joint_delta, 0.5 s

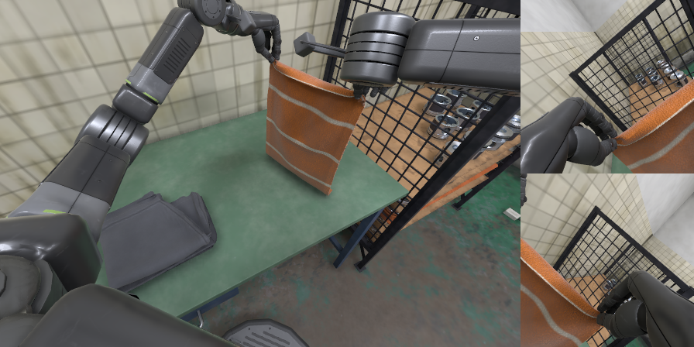R joints 116 15 -104 97 52 -83 96, 565 -18 1232, 40 -7 -91, 90 -15 41, 0, tips 16 39 125, 22 53 126, 5 51 124, -12 47 121, -28 49 109. L joints 73 34 -37 75 65 -64 -5, 666 212 1232, 35 -20 -91, -80 45 -40, 0, tips 16 -41 124, 22 -54 126, 5 -55 127, -13 -47 122, -28 -49 109. Torso joints 390. Base. Head 20 49. Camera 67 28 1480, 62 23 -75, 34 -94 0

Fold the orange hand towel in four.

R477483499554502461560501t504540477i497474488m500492495r500500500l501499500 L438567497598514502532500t504464479i496523489m500514493r500499500l500500500 B500500500 E499499
